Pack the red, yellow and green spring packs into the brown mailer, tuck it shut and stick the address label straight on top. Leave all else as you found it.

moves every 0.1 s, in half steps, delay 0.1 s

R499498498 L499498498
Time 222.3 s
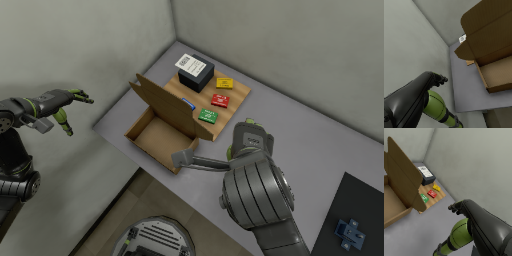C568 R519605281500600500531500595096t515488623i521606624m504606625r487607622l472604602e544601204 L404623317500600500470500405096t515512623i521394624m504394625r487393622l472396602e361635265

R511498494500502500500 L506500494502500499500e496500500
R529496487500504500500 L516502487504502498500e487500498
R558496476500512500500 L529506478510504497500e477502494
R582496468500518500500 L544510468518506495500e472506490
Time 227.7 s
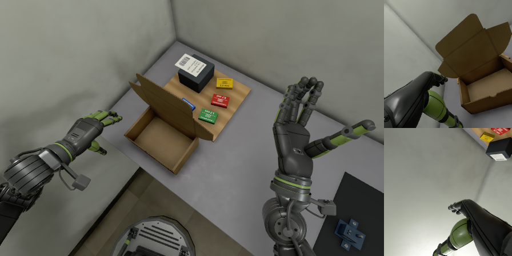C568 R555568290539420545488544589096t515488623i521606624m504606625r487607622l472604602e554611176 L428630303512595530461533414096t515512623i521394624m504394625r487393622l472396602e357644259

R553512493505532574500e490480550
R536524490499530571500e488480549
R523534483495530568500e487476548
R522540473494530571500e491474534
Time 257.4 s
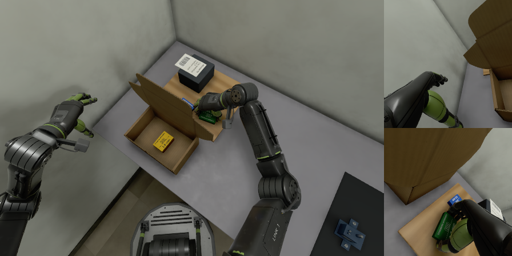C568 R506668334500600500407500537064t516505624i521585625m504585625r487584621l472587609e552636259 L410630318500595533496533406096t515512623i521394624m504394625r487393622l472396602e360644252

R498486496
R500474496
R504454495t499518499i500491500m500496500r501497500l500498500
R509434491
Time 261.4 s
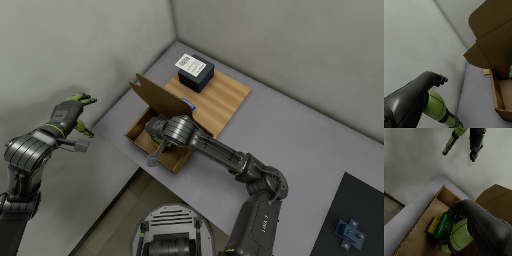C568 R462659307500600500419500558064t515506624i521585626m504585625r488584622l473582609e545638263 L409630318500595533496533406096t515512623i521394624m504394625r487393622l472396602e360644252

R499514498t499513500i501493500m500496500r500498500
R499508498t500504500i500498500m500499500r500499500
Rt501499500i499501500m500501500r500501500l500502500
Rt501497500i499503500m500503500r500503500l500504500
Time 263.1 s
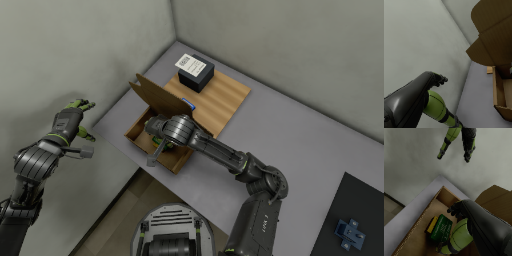C568 R462655307500600500419500559078t515500624i521593626m504593625r487594622l472594607e545637264 L408634315498592539506539408096t515512623i521394624m504394625r487393622l472396602e359648247

R478402458497516499500 L531502418510476502500
R473408444497518499500 L531498425505486502500
R468422440497518499500 L530496446504494503500e589556485
R472434447497516499500 L518498461499496503500e620578462
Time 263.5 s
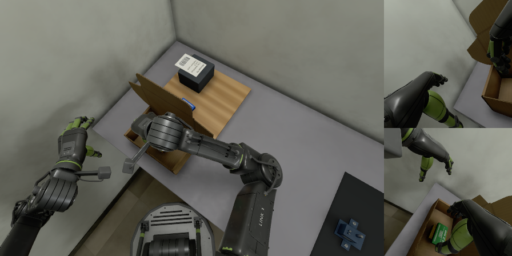C568 R457636298500600499426501567078t515500624i521593626m504593625r487594622l472594608e540629271 L413635301490589545519546413096t515512623i521394624m504394625r487393622l472396602e365653247

R479444459497512499500e470456529 L509500470498494501500e587552468
R488462473e485460519 L504500482e534518487
R493482486498502501500e493480508
Re503496501
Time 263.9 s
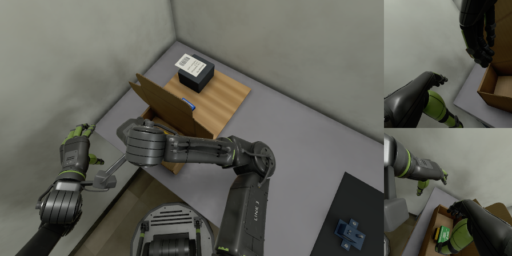C568 R453626291500600498431502572078t515500624i521593626m504593625r487594622l472594608e533621277 L415635296489589544521546414096t515512623i521394624m504394625r487393622l472396602e382664241

R499500498500500500500
R502500499 L501498497
hold
hold
hold
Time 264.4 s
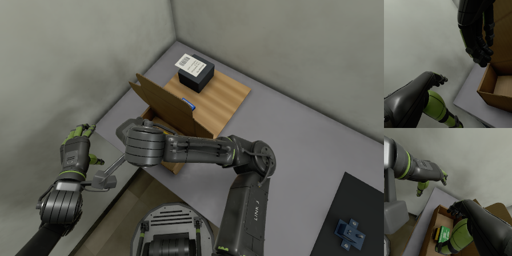C568 R453626291500600497431502573078t515500624i521593626m504593625r487594622l472594608e533620278 L415635296489589544521546414096t515512623i521394624m504394625r487393622l472396602e383664241

L502498499
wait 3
Lt505497501i500497499m500499500
Lt534476501i501487494m500492499r500497499
Lt556446489i503478488m500478495r499488496l498496497
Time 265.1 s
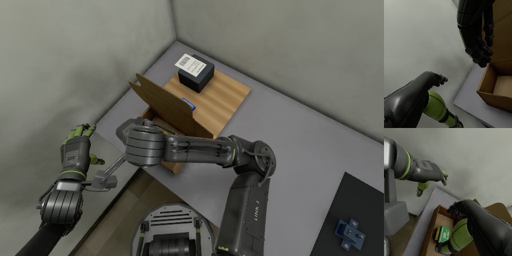C568 R453626291500600497431502573078t515500624i521593626m504593625r487594622l472594608e533620277 L416635296489589544521546414096t516511623i521394624m504394625r487393622l472396602e383664241

Lt551421468i505469477m500466486r497476488l494493495
Lt513415454i504476480m500470484r496473484l491487489
Lt483437463m500482488l491485486
Li501494494m501490492r498490491l494489490
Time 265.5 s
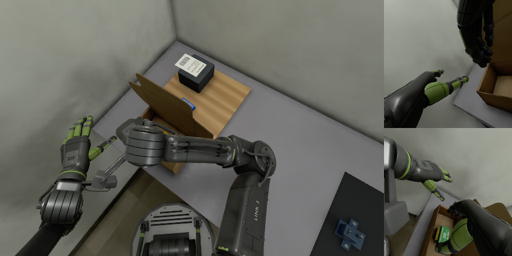C568 R453626291500600497431502573078t515500624i521593626m504593625r487594622l472594608e533620277 L416635296489589544521546414064t579445603i525367608m504364616r485374613l468393600e383664241

Lt488489493i501496496m501493493r499493493l497494493
Lt494496499i501497496m500495495r499494494
Rt505503501i500503499 Li501497496l499498497
Rt530519500i501514496m500510500r500504500 Ll499497497
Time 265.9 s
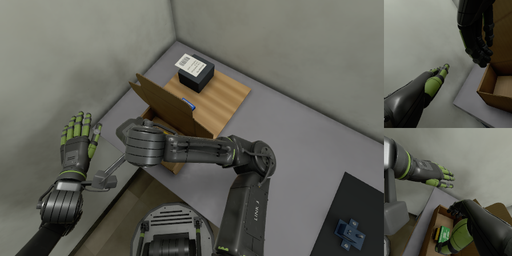C568 R453626291500600497431502573078t515500624i521593626m504593625r487594622l472594608e533620277 L416635296489589544521546414029t558398575i526359600m505348604r483357600l461380589e383664241

Rt552545488i504534485m500528498r499512498l497507497 Lt499499499
Rt549568469i505538479m500548485r497529492l494515492 Lr500500499
Rt517577455i504529480m501541482r496538483l490526481 Li500497496
Rt489560460i502516486m501524485r497531483l491521481
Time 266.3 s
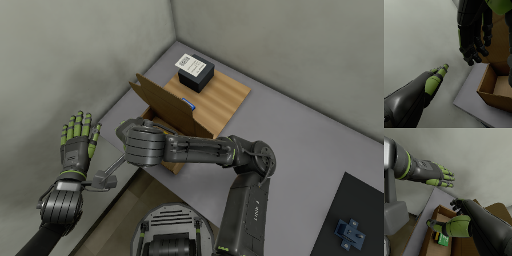C568 R453626291500600497431502573067t569543613i524626612m504625622r486609619l469601604e533620277 L416635296489589544521546414029t556396574i527358599m504346602r482355598l460377585e383664241

Rt480533478i501509492m500510491r498519485l494514486
Rt488513492i501504496m500507493r499510491l498504494 Li500497496
Rt494504499l499502497
Rt497501501l500500499 B498497496
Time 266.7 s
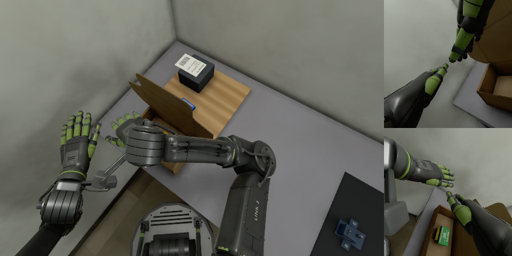C568 R453626291500600497431502573030t560602574i526643597m504650606r483642601l461622587e533620277 L416635296489589544521546414029t556396574i527358599m504346602r482355597l460377585e383664241

Rl499500500 Li500498498 B492490483
Rt499500500l500500499 Lr500500501 B483480464
Rl499503496 Li500498497 B475472448
Li501498497 B470466439
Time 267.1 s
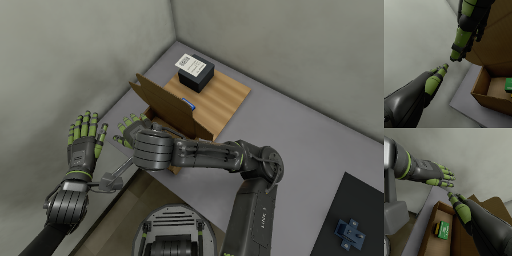C568 R461627289500600497435503576030t556604575i527643597m504654602r483645597l461620589e542620270 L424636296491589544517545412029t556396574i526356597m504346602r482355597l460377585e390664242

Li500500499 B468464436
Li500501501 B470466440
Lr500500499 B475472449
B483481464
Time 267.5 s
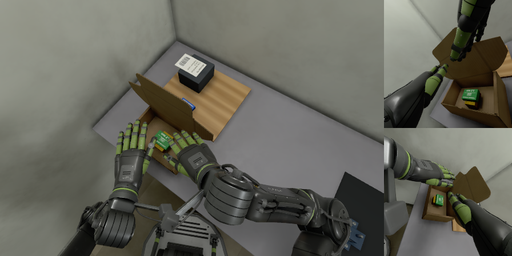C568 R496626271499600498450501587030t556604574i527643597m504654602r483645597l461621588e570620240 L461635285499589546500546411030t556396574i527356596m504346602r482355598l460377585e415664240

Lr500500499 B492491483
hold
hold
hold
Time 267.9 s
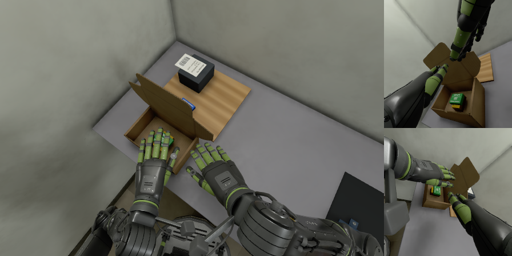C568 R506626263499600498456501590030t556604574i527643597m504654602r483645597l460621588e578620228 L472635280502589546494546411029t556396574i527357597m504346602r482355597l460377585e423664238

hold
hold
hold
hold
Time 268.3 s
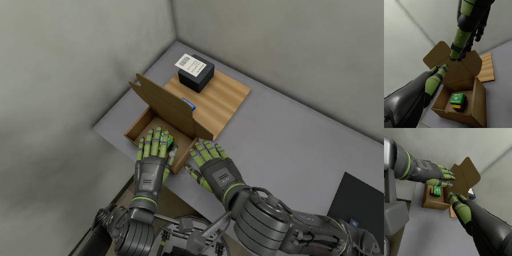C568 R506626265499600497456502590030t556604574i527643597m504654602r483645597l460621588e578620228 L471635281502589546494546411029t556396574i527357597m504346602r482355597l460377585e424664238

hold
hold
R505488513499510507500 L490484515503498496500
R510478531499520516500 L481468533503498492500
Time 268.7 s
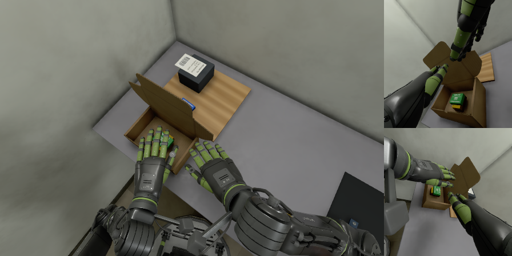C568 R506626265499600497456502590030t556604574i527643597m504654602r483645597l460621588e578620228 L471635281502589546494546411029t556396574i527357597m504346602r482355597l460377585e424664238

R509478547501532522500 L468450555504496486500
R508484554500542530500 L460438573503494480500
R504490554500548534500 L454432583503492476500
R501496554500550534500 L451432587499492473500e493462542
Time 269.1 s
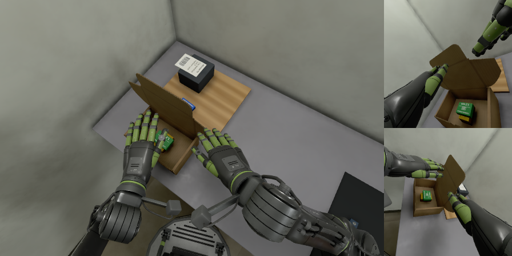C568 R507622274483598499477497597030t556604574i527643597m504654602r483645597l460621588e578621228 L465626292509587548502548412029t556396574i527357597m504346602r482355597l460377585e423661243

R497504549502550533500 L449434592495490469500e477450551
R496508548501552531500 L449440597488490464500e485446549
R495512546501552531500 L451450600478492458500
R494514544501552531500 L458464601468494456500
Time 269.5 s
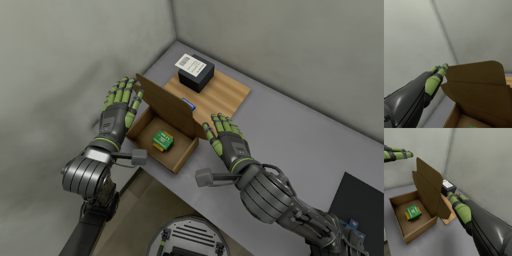C568 R506623286460591509515497599030t556604574i527643597m504654602r483645597l460621588e574627228 L455612312526586544518541411029t556396574i527357597m504346602r482355597l460377585e420651253

R495518541501552531500 L470486593461498455500e497440542
R492518540501552531500 L482506582455502458500e491444534
R490518541499552532500 L491526573454506461500
R490518541499552532500 L503542566454512465500
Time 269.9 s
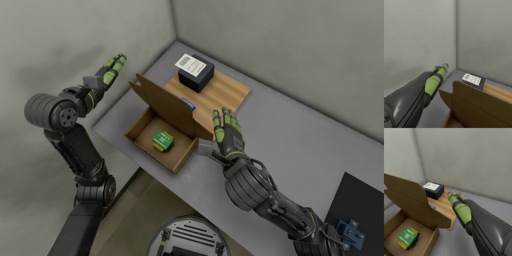C568 R504626296447580527552505585030t556604574i527643597m504654602r483645597l460621588e567634229 L449608331554582520527506404029t556396574i527357597m504346602r482355597l460377585e421638262

R493518542499554532500e459514513 L515556558459518470500
R491514543499552532500e476488519 L523562551465522473500
R494510544498550530500e488466524 L530564543474522480500
R498506544497548529500e482468525 L529558534482522487500
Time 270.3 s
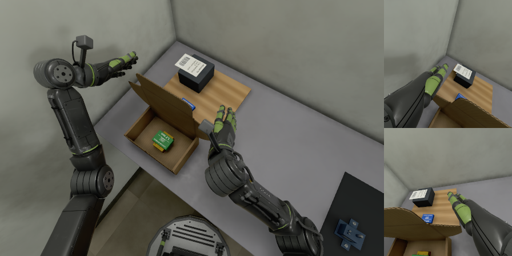C568 R501630307444568548577522560030t556604574i527643597m504654602r483645597l460621587e559636232 L452618344573567489511472405029t556396574i527357597m504346602r482355597l460377585e423628267

R502498538497540524500e471480522 L526544523489516492500
R502494529498528517500 L515532512494510497500
R503492514500514509500l500500499 L509516504
R504496503
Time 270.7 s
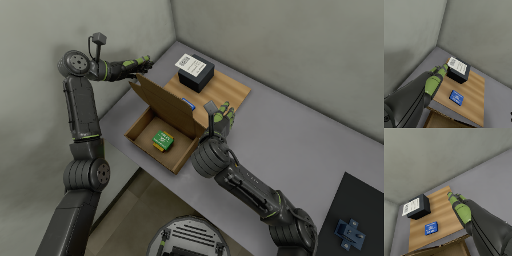C568 R501630316449560562586537535030t556604574i527643597m504654602r483645597l460621587e554632236 L457628349576559472496462408029t556396574i527357597m504346602r482355597l460377585e423620269

R503498496500500500500l500500499 L504500495501500502500
Rl499503496
R499498498
R494496501 L508500489
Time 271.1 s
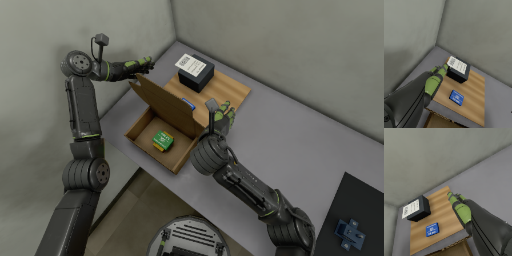C568 R501630317450559563586538533030t556604574i527643597m504654602r483645597l461619589e554632236 L457629349576559472496462408029t556396574i527357597m504346602r482355597l460377585e423619269

R488496502 L513500482
R486496494 L507500478
R486496482 L492498477
R484498474l500502497 L486498473
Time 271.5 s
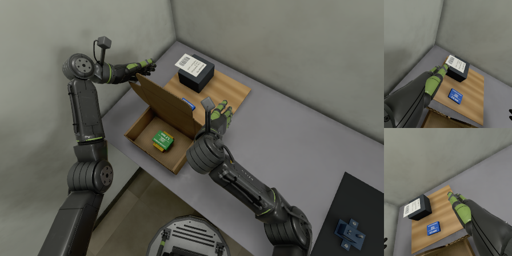C568 R499630317450559563586538533030t556604574i527643597m504654602r483645597l460621588e552631237 L458629347575559472496462408029t556396574i527357597m504346602r482355597l460377585e424623268

R482498474 L483496473
R482498475 L485496472500502500500
R481498476 L487498471
R474498473 L486498465
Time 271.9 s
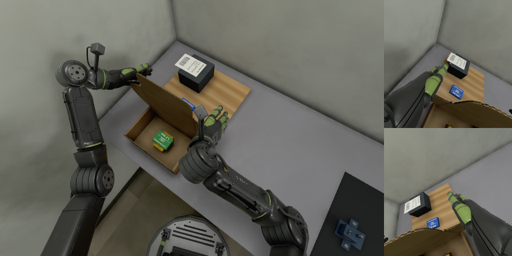C568 R496630313450559563586538533030t556604574i527643597m504654602r483645597l461620588e550633237 L455629343576559472496462408029t556396574i527357597m504346602r482355597l460377585e423629266

R467498472501502502500 L486496456499498498500
R466492475507510510500e477506503 L491490457493490490500e492536481
R468486483514518518500r500499500l499502497 L498486462486484482500m500499499r500501501l501503503e490534481
R466484491517522523500l500501498 L508484464483480477500r501501502l501503503e491534480
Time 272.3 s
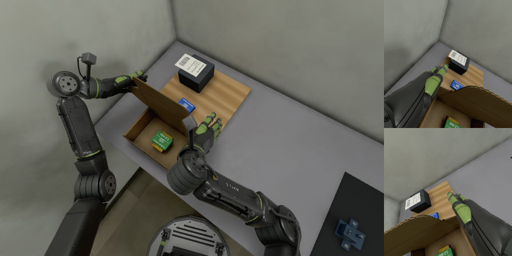C568 R489630307451557566587540531030t556604574i527643597m504654602r482645597l460622587e546634237 L451629334578557474498460408029t556396574i527357597m504346602r482354596l460376584e422636263

R465484498518522525500l501501498e468504503 L515486465483478477500m500499498l501502501e495536478
R468486503517522523500r500501499l501501498e477492508 L520488469483480477500r501501502l501500500e495534478
R471488509516520521500r500501500l500501498e481484510 L524490472484482479500m500501501r500500501e494530480
R468492512509512513500l500501497e482476514 L527492470491490487500l500501501e492524481
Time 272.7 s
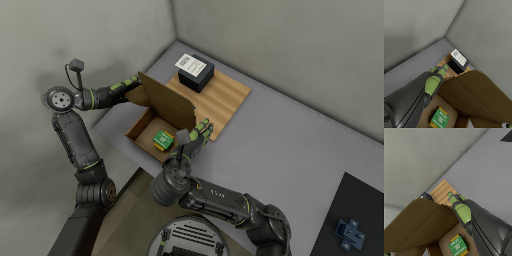C568 R483626306455542579584550522030t556604574i527643597m504654602r482644597l461623586e540634238 L453625328589541482505450413030t556396574i527357597m504345600r483355598l460377584e420644258

R467496515l499501497e486468516 L529496469l500501501e487520484
R472496515l499501496e487470514 L527496474499500498500r500500499l500501501e487514489
R480496513e489478510 L524498481l500501502e494508492
R488498507t499500501e494488506 Ll500501502e498504496
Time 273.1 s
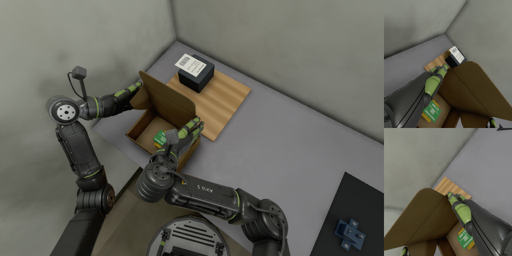C568 R476625310457536583582554519029t556604574i527643597m504654602r482645598l460624584e537629241 L458624323592536485507447416029t556396574i527357597m504346602r483355598l460376584e417648254

Rr500499501l499500499 L511498492t500501502l500502502
Rr500499501 Lr500500501l500501501
R496498500 Lt501502503l500501501
R495498498503496501500t499499504l500500501 L505500493r500501501
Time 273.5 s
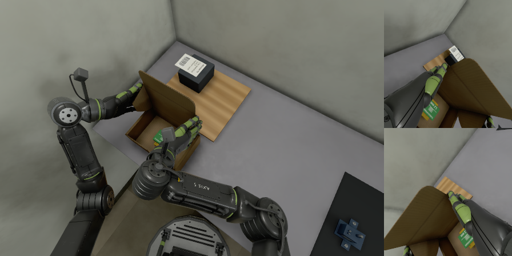C568 R475625311458536583583553518028t556605571i527643597m504654602r482646597l460624582e536627242 L459624322592535486508446416028t555394571i527357597m504346602r483355596l460377585e417649254

R489502492507496496500 L501504486506504494500t501503504r500500499
R484510483515496490500t498498504r500498501l501499502e494520492 L495508478515504490500r500500499
R476520472526496482500t496499504l501498502e487538484 L489518467526504482500t500503505r500501501
R470528464536496474500t499498505r500498501l501498503e483552477 L483528459536504474500
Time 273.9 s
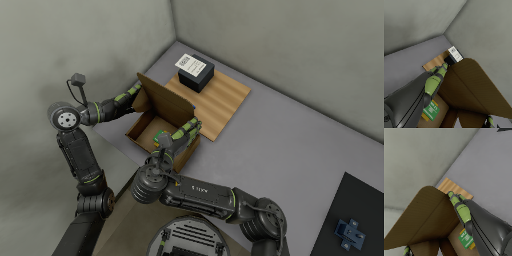C568 R474626309460533585585549521029t557605572i527643597m504654602r482646596l460624582e535628241 L458625321594533488506450413028t556395571i527357597m504346602r483355596l460377585e416652251

R465536460541496471500t493500505r500498502e481558472 L480538454542504469500t499503506e492576404
R466544461543496470500t497498505e483560468 L481544456545506469500e477568397
R472550460542492469500t499498504m500500499r500497504l500499502e497556465 L479550461546510471500t498503506e479552405
R480556458539484466500t498499502l499500500e517554464 L480554466546516476500t498503506e481534426
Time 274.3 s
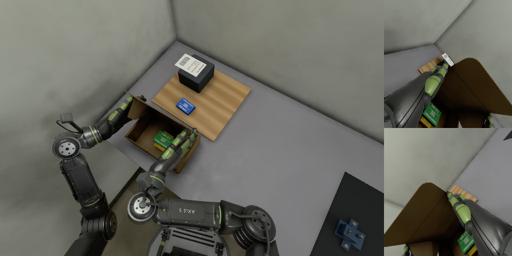C568 R468632302464515592592522532032t557603576i527645595m505655601r482646596l461623584e532639236 L453631313599516494498478403029t557396573i527357597m504346602r483355597l460378586e414667232

R494558454523466458500t497500501i499498503m499498502r500498503l499499502e557558454 L474556476545528487500e468508469
R503556451510454454500t497501500e586556443 L469554485546538501500l500500499
R505550463511464460500i498496505l500499501e569546447 L473550492545534503500t497502505
R503546476517478468500t498501499i498496504m499498503r499497503l500501499e540536456 L479546495541524501500
